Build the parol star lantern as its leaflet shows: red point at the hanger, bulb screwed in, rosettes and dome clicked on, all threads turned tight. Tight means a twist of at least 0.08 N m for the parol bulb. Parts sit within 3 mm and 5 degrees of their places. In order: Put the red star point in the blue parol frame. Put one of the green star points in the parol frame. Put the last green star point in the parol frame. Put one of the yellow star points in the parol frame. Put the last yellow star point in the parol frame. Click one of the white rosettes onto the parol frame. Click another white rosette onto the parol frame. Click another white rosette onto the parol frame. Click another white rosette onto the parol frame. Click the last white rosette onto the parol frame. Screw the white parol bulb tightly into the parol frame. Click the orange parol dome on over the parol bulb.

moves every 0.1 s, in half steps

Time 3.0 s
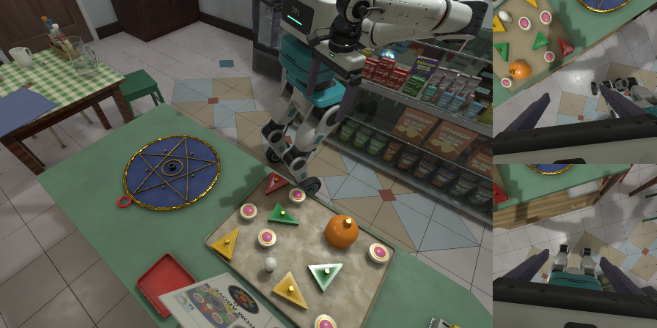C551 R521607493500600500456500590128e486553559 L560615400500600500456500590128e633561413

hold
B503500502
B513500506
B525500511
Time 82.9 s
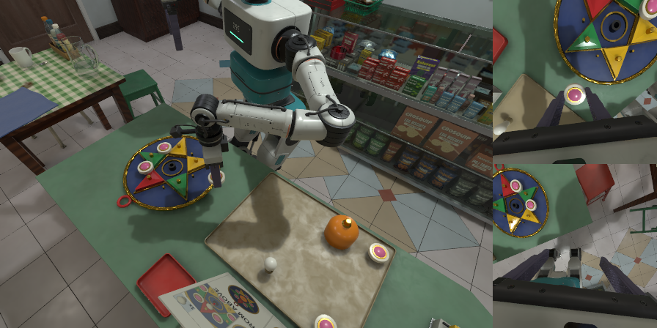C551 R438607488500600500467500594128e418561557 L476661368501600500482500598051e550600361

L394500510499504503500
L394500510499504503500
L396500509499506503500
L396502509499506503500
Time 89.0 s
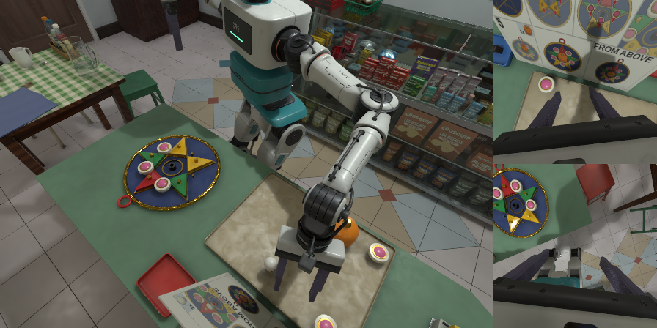C551 R438607488500600500467500594128e418561557 L533662283491594467403499526070e579595369

L577522433489474501500
L571524438491476500500
L553528455493482499500
L529530473496490500500
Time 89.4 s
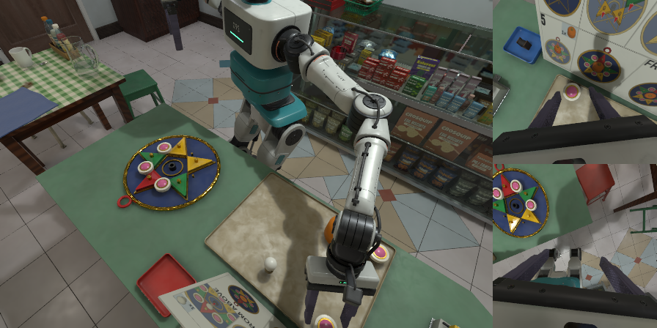C551 R438607488500600500467500594128e418561557 L548667270496592460400500508070e576597367

L511518487
hold
L498500501499500498500
hold
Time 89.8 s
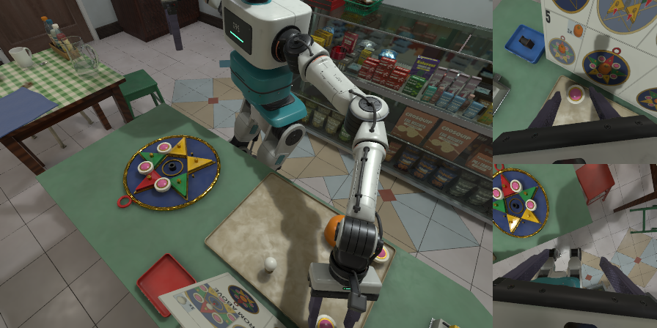C551 R438607488500600500467500594128e418561557 L549670269497591459400500507070e574598367

hold
L500518500
L498532501
L498532501
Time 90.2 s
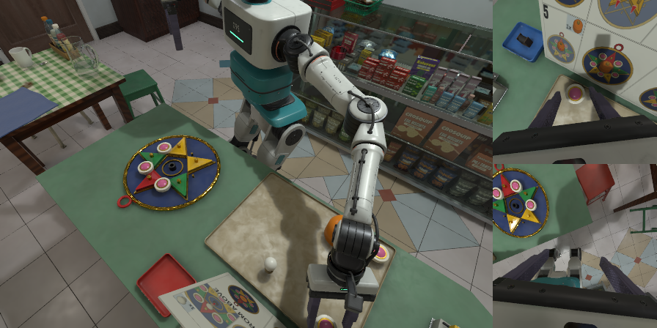C551 R438607488500600500467500594128e418561557 L549673269497591459400500507070e574599367

L500524500
L500516500
L500510500
hold
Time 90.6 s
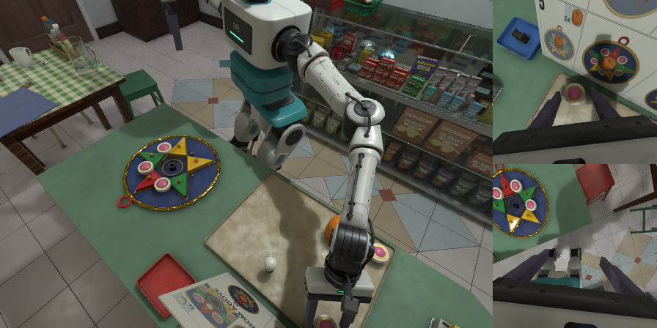C551 R438607488500600500467500594128e418561557 L549677269497591459400500507070e573600366

hold
L500500500500500500460
L500500500500500500460
L500500500500500500460
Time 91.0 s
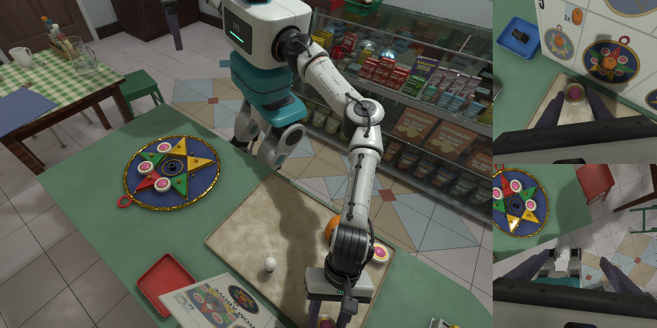C551 R438607488500600500467500594128e418561557 L549677269497591459400500507052e573600366

L500500500500500500460
L500494500500500500490
L500472500500500500490
L496448502500500500490
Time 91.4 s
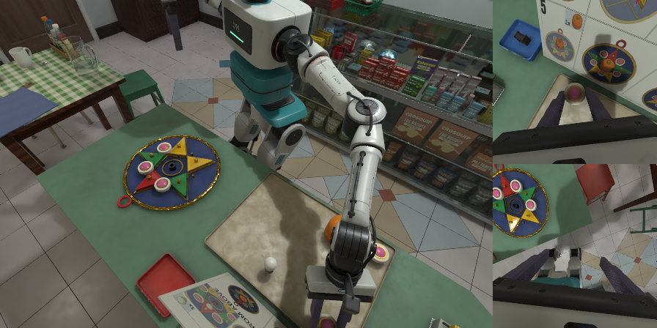C551 R438607488500600500467500594128e418561557 L549673269497591459400500507051e573599366

L486430517500506500500
L474426537500514500500
L459442559500524500500
L445462575501530502500
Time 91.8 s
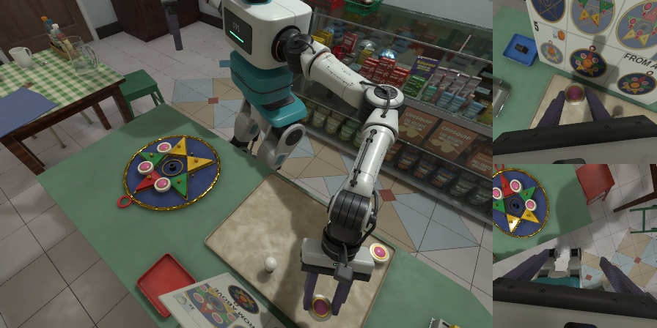C551 R438607488500600500467500594128e418561557 L542659278492591459402501520051e582593370

L438476584503534501500
L438482586503534501500
L436488587503534501500
L436494587503536501500e523492517
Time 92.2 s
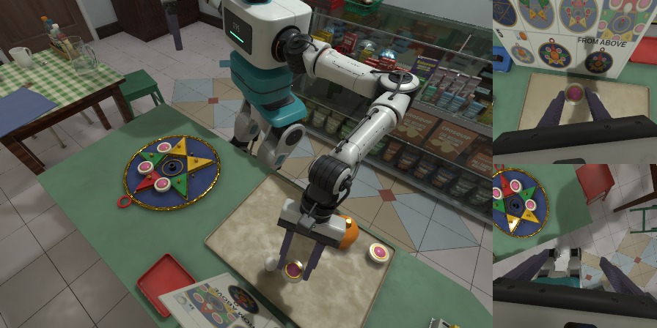C551 R438607488500600500467500594128e418561557 L528655297482591463410501544051e591588376

L437500589503536501500e520494516
L435502590503534501500e513494511
L435502590503534501500e508498507
L436502587501536502500
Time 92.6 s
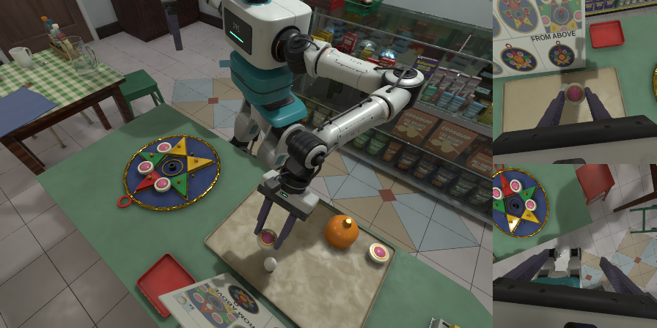C551 R438607488500600500467500594128e418561557 L514655317473591469425500566051e594587379

L439504588500536500500
L438506591502534499500
L437506589503534501500
L439504588503534501500
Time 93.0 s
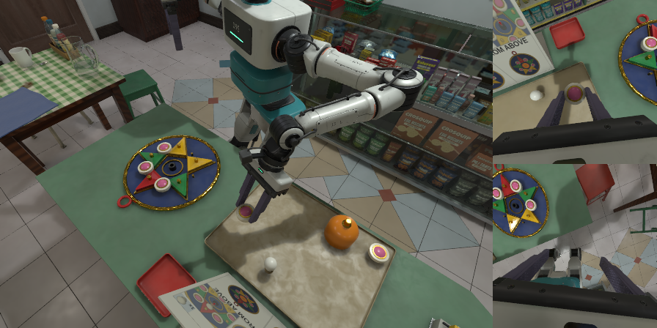C551 R438607488500600500467500594128e418561557 L500656337466591477445500583051e594587378

L439504588501534502500
L439506588500536500500
L439506588500536500500
L440506590503534501500
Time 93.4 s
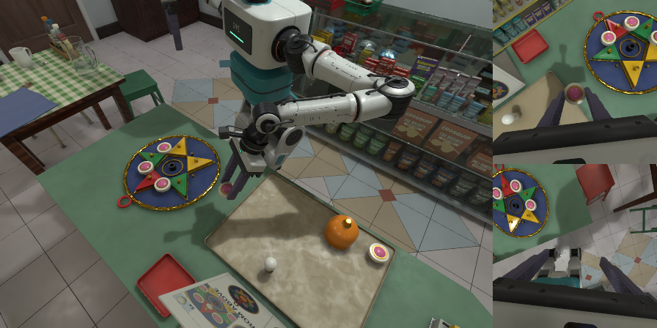C551 R438607488500600500467500594128e418561557 L487658356461591487469501595051e588589374

L440506590503534501500
L440504590500534500500
L441504589500534500500
L441506589501534502500
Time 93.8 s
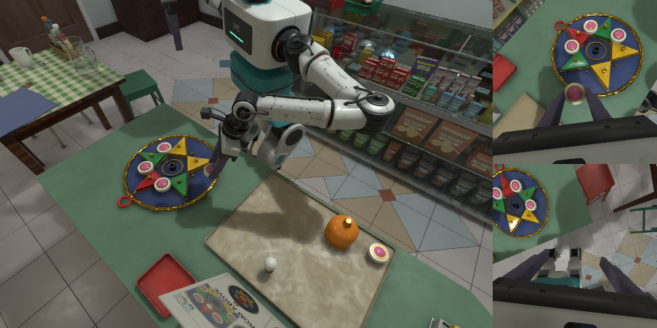C551 R438607488500600500467500594128e418561557 L473659376460591498495500600051e577596368

L441506589501534502500e425530475
L441504589500534500500e417526477
L440504587500534500500e413530482
L443506588500534500500
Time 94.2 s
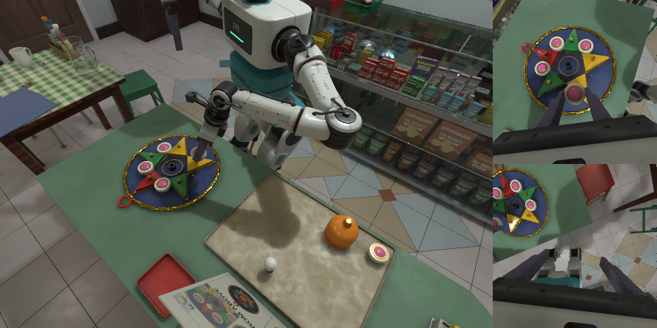C551 R438607488500600500467500594128e418561557 L460660396461592508521500598051e559603363

L445508587501532502500
L449510578501528502500
L465520553500520500500
L481526528500512500500
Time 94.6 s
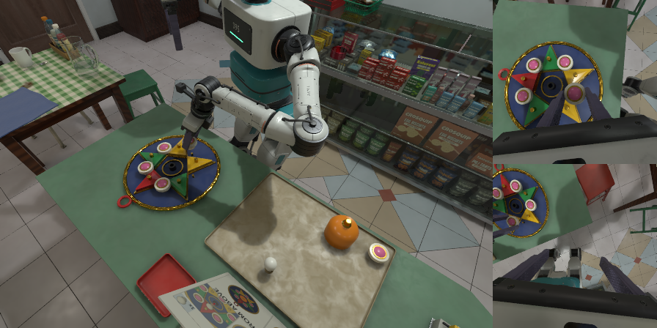C551 R438607488500600500467500594128e418561557 L451663411463592516539500592051e541609362

L494518510
L499506503
hold
hold
L502516499
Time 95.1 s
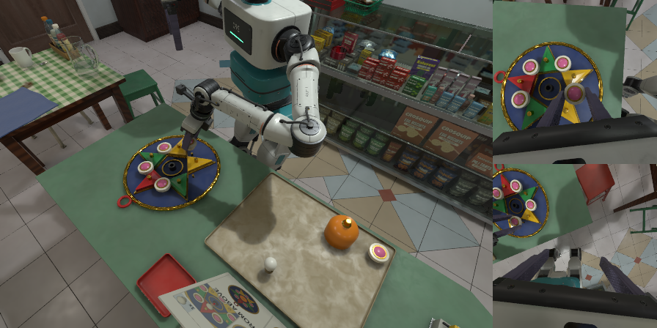C551 R438607488500600500467500594128e418561557 L450665411463591516540500592051e540610363

L504532500
L502536499
L500530500
L500526500
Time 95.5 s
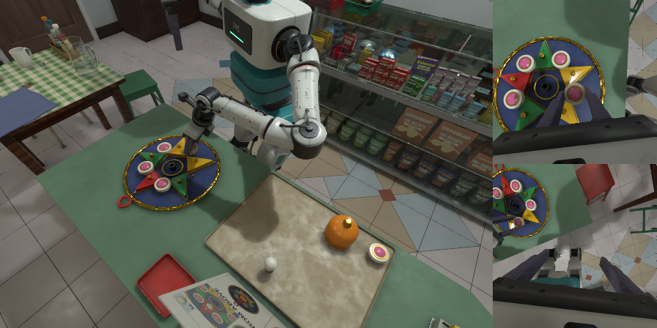C551 R438607488500600500467500594128e418561557 L451672411463591516540500592051e541613363

L500524500
L502524499499500498500
L500520500
L498520501500500496500
